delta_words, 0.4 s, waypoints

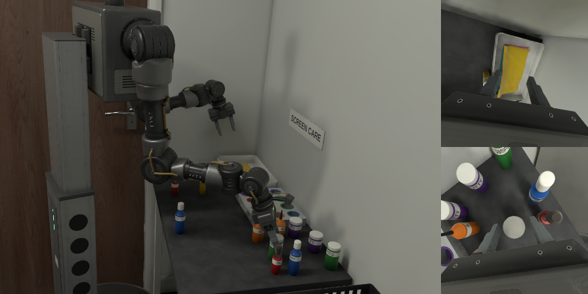R 231 722 1156, 42 91 -5, -12 0 -99, 63. L 73 598 1849, 33 94 9, 91 -35 23, 55. Base. Camera 797, 3 34 94, 100 -7 0

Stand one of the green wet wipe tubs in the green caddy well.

R down 1 tipaway 0 close 5 L right 0 B500500500
